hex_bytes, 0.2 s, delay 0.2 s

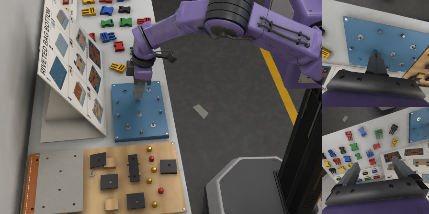R -141 744 1304, 0 100 0, 4 0 -100, 94. L -62 944 1000, -14 99 -2, 11 0 -99, 4. Base. Camera 1848, 1 71 70, 100 -1 0

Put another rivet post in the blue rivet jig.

80080080080080080000081A7F8888800800800FFF800800800
